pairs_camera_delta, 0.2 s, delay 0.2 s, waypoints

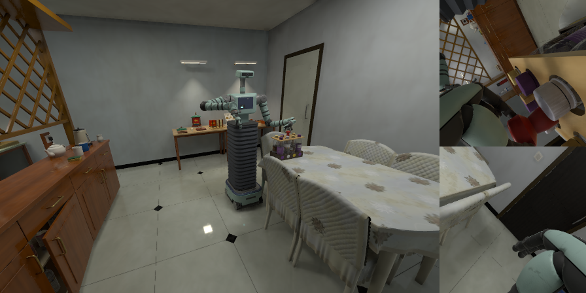R 165 -171 1428, 5 95 32, 32 29 -90, 81, tips 13 -10 103, 18 89 104, 3 90 105. L 695 -151 1654, 0 64 -77, 100 -5 -4, 23, tips 13 -13 105, 12 -60 105, 5 -38 53. Base. Camera 675, -4 -95 -31

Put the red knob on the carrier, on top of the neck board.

R: position x=+0 y=+0 z=+0 rotation rx=-0.2 ry=-0.2 rz=+0.0 thumb thumb_x=+0 thumb_y=+0 thumb_z=+0 | L: position x=-1 y=+3 z=+1 rotation rx=+0.8 ry=-0.2 rz=+0.3 grip=-15 thumb thumb_x=-1 thumb_y=-14 thumb_z=-2 index index_x=+2 index_y=+13 index_z=-3 middle middle_x=+0 middle_y=+0 middle_z=+1 | base forward=+0 left=+1 turn_left=+0.0
